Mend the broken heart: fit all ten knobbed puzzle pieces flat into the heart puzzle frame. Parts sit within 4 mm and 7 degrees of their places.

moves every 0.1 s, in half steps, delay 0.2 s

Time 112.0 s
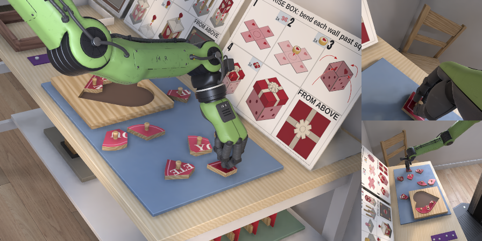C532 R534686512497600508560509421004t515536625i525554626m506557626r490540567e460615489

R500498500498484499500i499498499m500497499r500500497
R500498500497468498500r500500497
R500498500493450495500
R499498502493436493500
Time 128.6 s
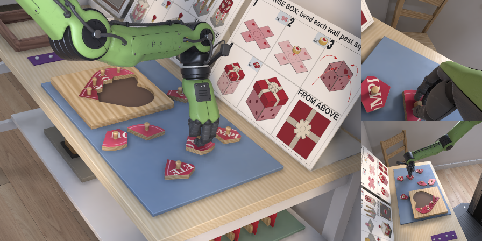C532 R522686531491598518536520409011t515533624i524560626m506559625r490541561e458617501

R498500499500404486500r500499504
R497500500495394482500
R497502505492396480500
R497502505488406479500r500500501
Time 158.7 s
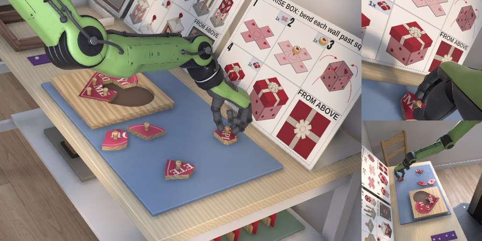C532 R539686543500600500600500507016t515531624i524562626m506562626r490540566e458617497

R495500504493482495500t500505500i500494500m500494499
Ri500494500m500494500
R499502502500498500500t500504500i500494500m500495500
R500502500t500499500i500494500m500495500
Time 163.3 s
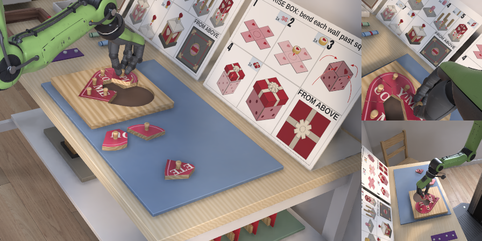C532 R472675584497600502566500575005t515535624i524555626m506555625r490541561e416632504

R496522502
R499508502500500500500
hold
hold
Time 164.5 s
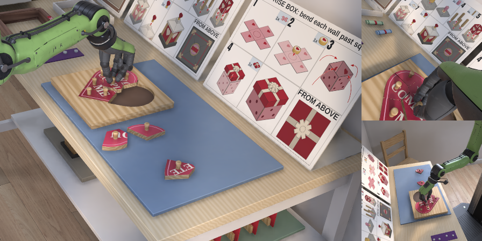C532 R469683586497600503564500577005t515535624i524555626m506555625r490541561e415632505

R498504503
hold
R499502502
hold
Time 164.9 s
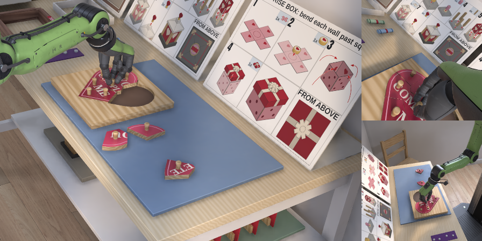C532 R469684586497600503563500577005t515535624i524554626m506555626r490541561e414632505

hold
Rt500504499i500498499
Rt500501500i500499500m500499500
R500500500t500499500i500501500m500501500
Rt500498500i500503500m500502500
Rt500497500i500504500m500504500
Rt500496500i500505500m500505500
Rt501495500i500508500m500507500r500499502
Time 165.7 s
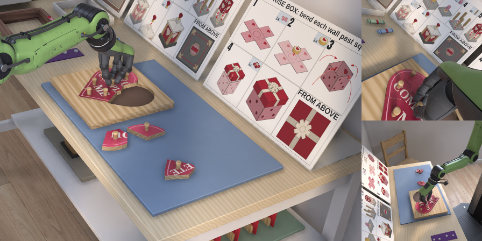C532 R469684586497600503563500577009t514533624i524557626m506558626r490541561e414632505

Rt501498500r500499504
hold
Rr500500503
hold
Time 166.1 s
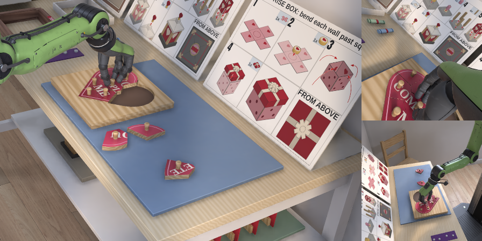C532 R469684586497600503563500577020t515529625i524564626m506564626r490540564e414632505

R500498500
R500494500
R501478498
R504462491500504500500
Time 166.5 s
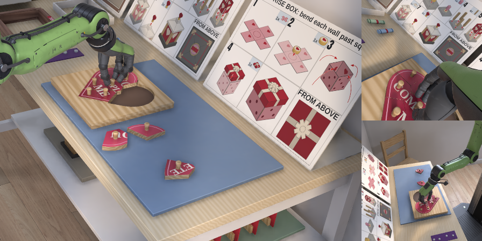C532 R469683586497600503563500577020t515529625i524565626m506564626r490540566e414632505

R522462459501512498500
R538472422503522495500
R553482393505528493500
R560488383505530493500
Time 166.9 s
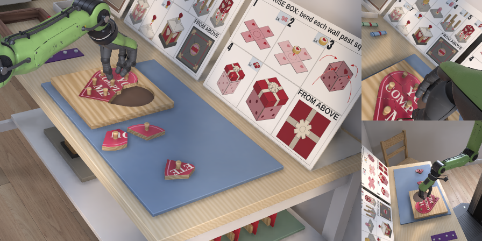C532 R473677578499600504570498572020t515529625i524565626m506565626r490540566e416633497

R562490382503530492500
R562490382503528492500
R563490380504524491500
R563490380504520491500
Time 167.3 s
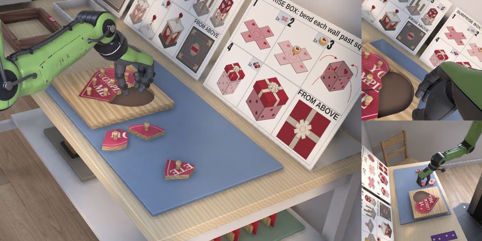C532 R486674554505600507583492555020t515529625i524565626m506565626r490540566e425628473

R563490380501514491500
R563490380501506491500
R560490383503488490500
R558490394503468492500
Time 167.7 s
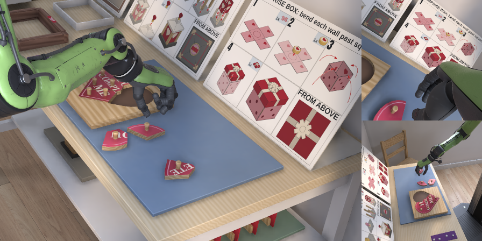C532 R499672529512599508587485546020t515529625i524565626m506565626r490540566e439611448

R546492417502452497500
R534496441502446497500
R525496454502452497500
R521494461501462498500
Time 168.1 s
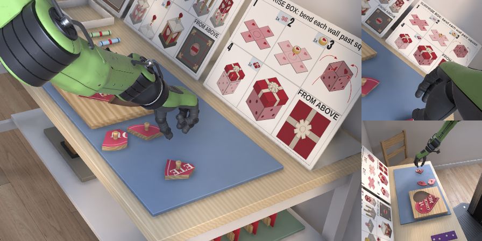C532 R509671511513598514569481570020t515529625i524565626m506565626r490540566e456585436

R516496467501472498500
R513498475501482498500
R506498487501492498500
hold
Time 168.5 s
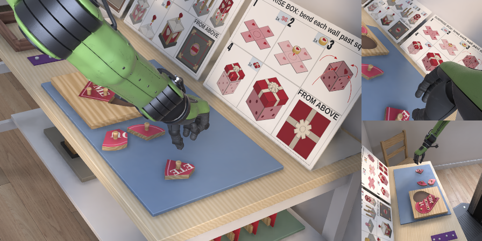C532 R513670503511598518552479583020t515529625i524565626m506565626r490540566e461578436

hold
R499504502496514502500
R498508503494528505500
R495510507493548507500
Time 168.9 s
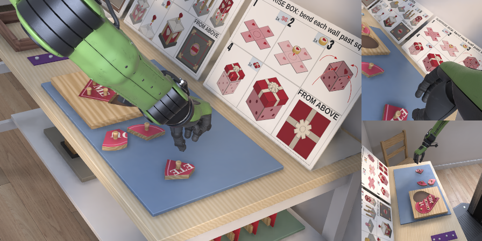C532 R512671503510598516557481580020t515529625i524565626m506565626r490540566e461577436

R494512508493562507500
R494510508494576505500
R494510508497584505500
R497510508498592506500
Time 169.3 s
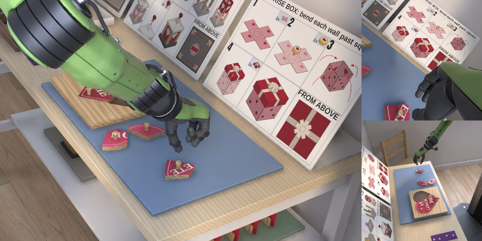C532 R512673504511599508584487553020t515529625i524565626m506565626r490540566e456585436

R499512509497596510500
R499514509500596514500
R499516509501596516500
R499516504502590514500
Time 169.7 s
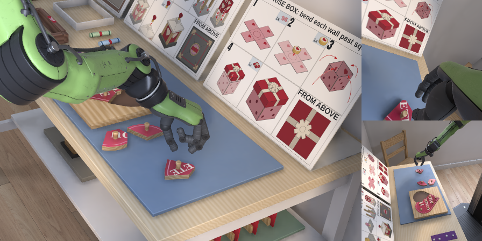C532 R510676506505600501598495480020t515529625i524565626m506565626r490540566e446606447

R498520503504580512500
R499528502503564510500
R499532502503548507500t500501500i500498500m500499500
R498534499501524506500t500505499i499496499m500497499r500500499
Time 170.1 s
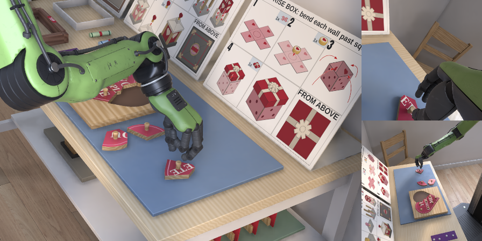C532 R510680507498600503577503436020t515529625i524565626m506565626r490540566e445617464

R500530497502502504500t500502500i500497500r499500500
R500518497502494501500t500504499i500498499m500498499r500500499
Rt500499500i500501500m500501500r500500501
R500500500t500499500i500501500m500500501
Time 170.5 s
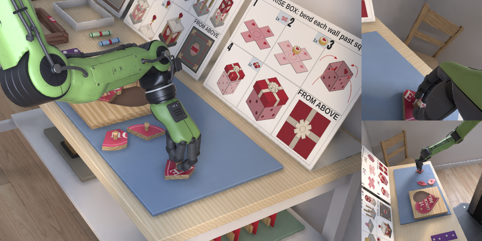C532 R509686507495600505570507429014t515532624i524561625m506562625r490540565e445619468

hold
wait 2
Rt500504500i500495500m500494499
hold
Rt500504500i500495500m500494500
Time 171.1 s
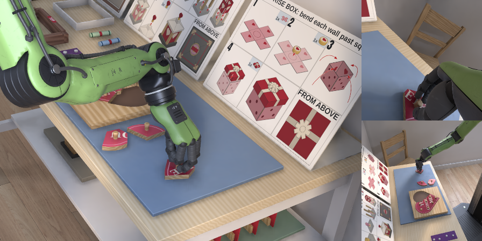C532 R509686507495600505571507430015t515532624i524562625m506562626r490540566e445619468

Rt500504500i500495500m500496500
Rt500499500i500495500m500495500
Rt500503499i499499499m500499499r500500499
Rt500505499i499499499r500500497
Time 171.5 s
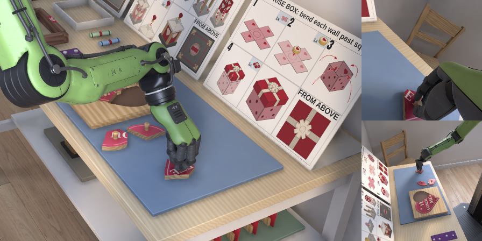C532 R509686507495600505571507430005t515535625i524556626m507555626r490540566e445619468

Rt500507498i499498499m500499499
R500500500500490500500m500497499r500500497
R500498500500474500500r500500497
R498496499500458497500
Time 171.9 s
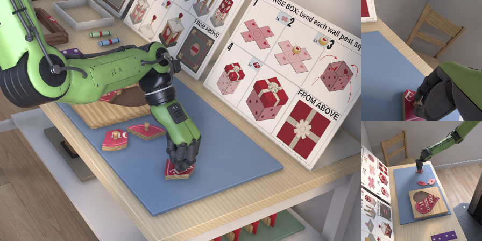C532 R509686507495600505571507430005t515536624i524556626m507555625r490540564e445619468

R497498500499446494500
R497500500499442494500
R499500502497444493500
R499502502496454495500
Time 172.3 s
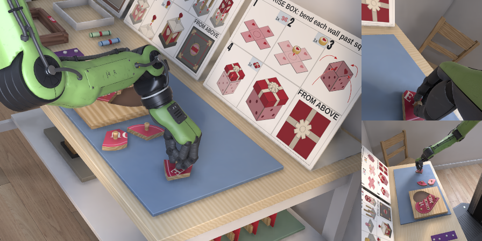C532 R509686507497600502592504461004t515536624i524556626m507554625r490540561e443616459

R499502502498464496500
R499502502500476497500
hold
hold
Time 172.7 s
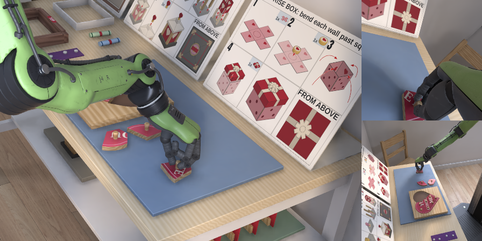C532 R509686507500600500599500486004t515536624i524556626m507554625r490540561e442613453

R500480500501506498500
R497460505500508497500
R485446524499488494500
R471446551502462494500
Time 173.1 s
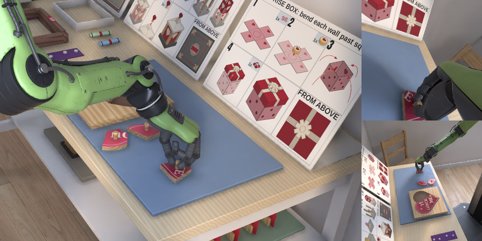C532 R509684507501600500599499486004t515536624i524556626m507554625r490540561e443612452

R456462584502450497500
R445486608502450501500
R441498622503456502500
R439500624504460505500
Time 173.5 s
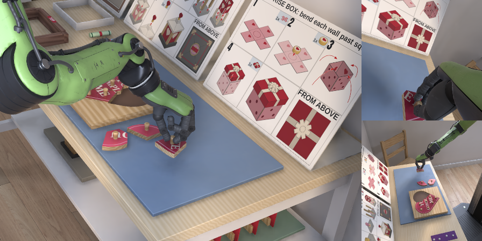C532 R503674520504600501599496512004t515536624i524556626m507554625r490540561e440614453

R440498619502464504500
R443498609502468504500
R451500593502472504500
R459502579502476504500
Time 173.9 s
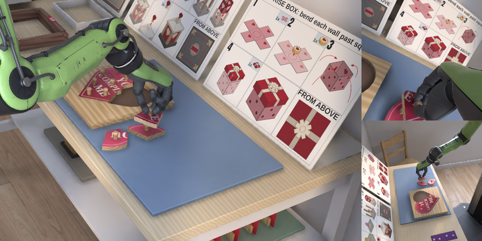C532 R491674544500600503592498539004t515536624i524556626m507554625r490540561e429626471

R469500561500482503500t501505499r500501499
R476500544500488503500
R485500524502494501500
hold
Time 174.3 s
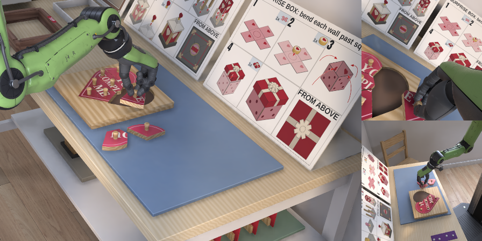C532 R483674559498600504585500553004t515536624i524556626m507554625r490541560e424630483

hold
hold
R493500517499496502500
R484500533498490503500
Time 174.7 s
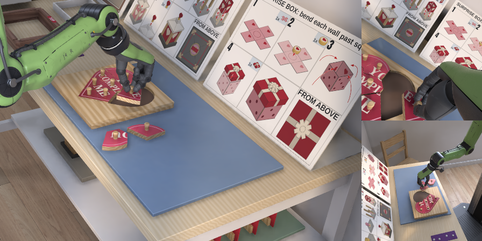C532 R482674561497600504584500554004t515536624i524556626m507554625r490541560e423631483

R482506543498486503500
R481518541496486502500
R486526530498490503500
R492532514499494502500
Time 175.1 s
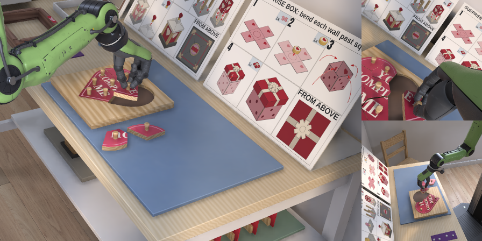C532 R478676569495600502579503561004t515536624i524556626m507554625r490541560e421632491

R498528503
R498522499500498500500
R499516502
R499512502
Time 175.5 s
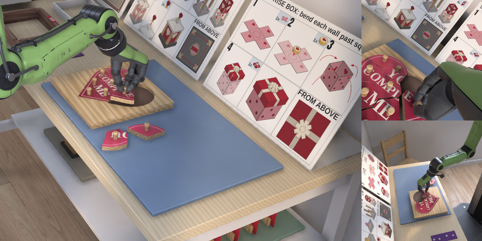C532 R477681570495600501577504563004t515536624i524556626m507554625r490541560e420632493

R497506500
R494504498500498500500
R492502497
R492500497
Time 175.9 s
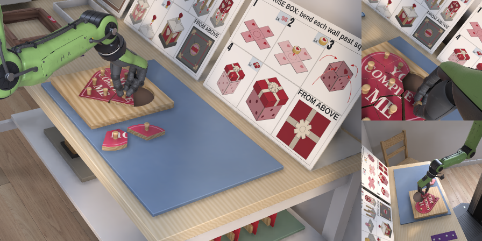C532 R477683571494600501577504564004t515536624i524556626m507554625r490541560e419632493

R496500499
R497502500
hold
hold
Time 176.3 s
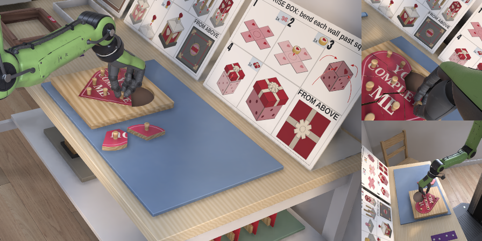C532 R476684570494600501576504564004t515536624i524556626m507554625r490541560e419632493

hold
Rt500502500i500498500m500499500
Rt500499500i500499500m500499500
R500498500t500499500i500502500m500502500
R500496500t500497500i500503500m500503500
R500482500t500496500i500504500m500504500
R502468494500502500500t500494500i500507500m500508500r500500502
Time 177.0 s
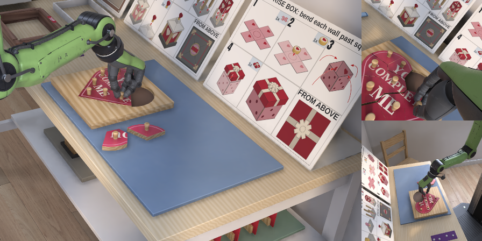C532 R476683570494600501576504564007t515534625i524557626m507555625r490541560e419632493

R514462473500510497500t500497500m500507500r500499504
R528464446500518497500r500499504
R540470423500524497500r500499503
R545476412498528496500r500500502
